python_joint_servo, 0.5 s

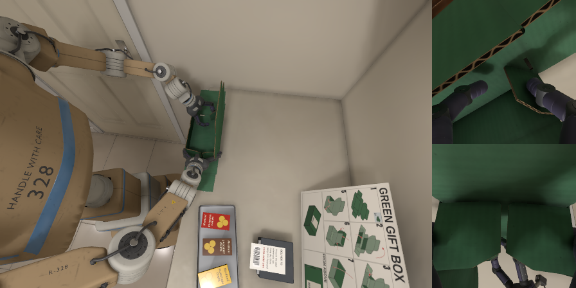R joints 60 -4 -113 49 -10 5 -19, 437 111 873, 21 71 -67, -96 29 0, 126, tips 0 -79 142, 0 78 143. L joints 27 31 -34 81 -46 -45 -59, 495 270 876, 48 -14 -87, 68 69 27, 44, tips 0 34 147, 0 -27 146. Torso joints 637. Base. Camera 475 -223 1670, 3 41 -91, 99 -16 -4
right.servo_j([1.050, -0.063, -1.973, 0.863, -0.168, 0.095, -0.338])
right.gripper.move(0.126)
right.move_thumb(0.000, -0.079, 0.142)
right.move_index(0.000, 0.078, 0.143)
left.servo_j([0.478, 0.546, -0.591, 1.421, -0.799, -0.789, -1.024])
left.gripper.move(0.044)
left.move_thumb(0.000, 0.034, 0.147)
left.move_index(0.000, -0.027, 0.146)
torso.move(0.637)
base.move(0.000, 0.000, 0.000)

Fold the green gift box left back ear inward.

right.servo_j([1.049, -0.069, -1.973, 0.860, -0.170, 0.093, -0.337])
right.move_thumb(0.000, -0.067, 0.148)
right.move_index(0.000, 0.060, 0.149)
left.servo_j([0.532, 0.474, -0.633, 1.342, -0.758, -0.807, -1.053])
left.gripper.move(0.040)
left.move_thumb(0.000, 0.029, 0.146)
left.move_index(0.000, -0.028, 0.146)
